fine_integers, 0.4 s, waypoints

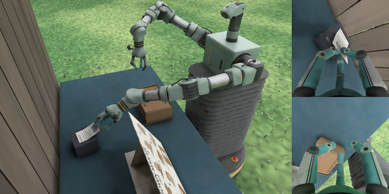R 520 -208 180, 0 0 -100, -100 -1 0, 29, tips 0 -22 147, 19 11 147, -20 12 147. L 868 140 98, 89 16 -42, 42 7 91, 0, tips 0 9 146, 5 -3 146, -6 -3 146. Base. Camera 858 941 853, -24 -76 -61, -94 33 -3
51973,-20825,17964,22276,-22151,-32,2923,0,-2240,14670,1941,1112,14657,-1995,1159,14663,86815,14046,9785,14097,16759,10718,0,0,917,14601,546,-301,14621,-603,-307,14566,0,0,0

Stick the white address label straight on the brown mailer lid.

51958,-20571,18118,22278,-22156,-18,2932,0,-2236,14674,1999,1099,14712,-1964,1164,14713,85611,13662,17051,14098,16756,10727,63,0,-241,13950,-991,539,13496,915,528,13571,-3,-2,2
